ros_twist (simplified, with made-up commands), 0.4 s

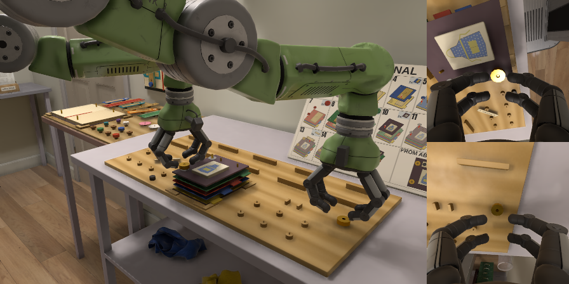R 458 -283 844, -9 -1 -100, 13 -99 0, 32, tips 18 -24 131, 18 24 131, -18 24 130, -18 -23 131. L 376 72 867, 2 8 -100, -97 26 0, 27, tips 19 21 130, 18 -21 131, -18 -21 130, -18 21 130. Base. Camera -100 -529 1183, 66 68 -33, 71 -70 -2

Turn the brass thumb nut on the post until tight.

right_twist: {linear: {x: 0.000, y: 0.000, z: 0.000}, angular: {x: 0.00, y: 0.00, z: 0.00}}
right_gripper: {position: 0.032}
right_thumb: {thumb_x: 0.000, thumb_y: 0.000, thumb_z: 0.000}
right_index: {index_x: 0.000, index_y: 0.000, index_z: 0.000}
right_middle: {middle_x: 0.000, middle_y: 0.000, middle_z: 0.000}
right_ring: {ring_x: 0.000, ring_y: 0.000, ring_z: 0.000}
left_twist: {linear: {x: -0.035, y: -0.008, z: 0.001}, angular: {x: 0.02, y: 0.01, z: 2.01}}
left_gripper: {position: 0.027}
left_thumb: {thumb_x: 0.000, thumb_y: 0.000, thumb_z: 0.000}
left_index: {index_x: 0.000, index_y: 0.000, index_z: 0.000}
left_middle: {middle_x: 0.000, middle_y: 0.000, middle_z: 0.000}
left_ring: {ring_x: 0.000, ring_y: 0.000, ring_z: 0.000}
cmd_vel: {linear: {x: 0.000, y: 0.000}, angular: {z: 0.000}}
